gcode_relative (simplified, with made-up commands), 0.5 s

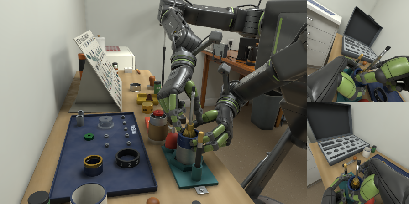R 523 20 114, -11 49 -87, 98 22 0, 39, tips 15 10 125, 15 84 125, 7 43 71, -10 40 62, -22 39 56. L 519 25 75, 90 -23 -37, -24 -97 1, 47, tips 15 -16 124, 24 -78 125, 7 -79 125, -10 -43 56, -22 -42 50. Base. Camera 859 405 350, -49 -80 -35, -86 51 3

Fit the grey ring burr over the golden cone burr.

T1 G91 G1 X0.0 Y-0.5 Z6.1 A0.0 B0.0 C0.0 S39.8
T1 M100 (middle) 0.5 0.9 1.5
T1 M100 (ring) 0.1 -0.3 3.3
T1 M100 (little) -0.3 0.3 1.2
T2 G91 G1 X0.0 Y0.0 Z0.0 A0.0 B0.0 C0.0 S32.6
